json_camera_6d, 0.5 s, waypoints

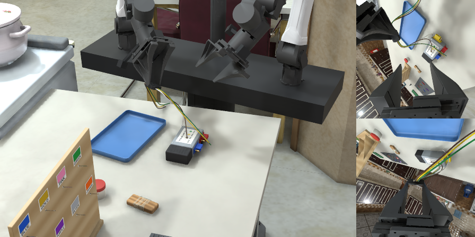R -71 -100 1556, 32 85 -43, 77 3 64, 32. L 80 -127 1516, -66 74 14, 72 55 43, 65. Camera 889, -2 -85 -53
{"right": {"position": [-0.071, -0.100, 1.556], "rotation": [-0.549, 0.533, 0.644, 0.771, 0.027, 0.636], "gripper": 0.032}, "left": {"position": [0.080, -0.127, 1.516], "rotation": [-0.237, -0.382, 0.893, 0.716, 0.553, 0.427], "gripper": 0.065}}

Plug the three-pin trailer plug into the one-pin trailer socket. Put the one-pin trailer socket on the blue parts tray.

{"right": {"position": [-0.105, -0.041, 1.570], "rotation": [-0.389, 0.422, 0.819, 0.834, -0.218, 0.508], "gripper": 0.022}, "left": {"position": [0.080, -0.128, 1.516], "rotation": [-0.237, -0.383, 0.893, 0.716, 0.553, 0.427], "gripper": 0.065}}
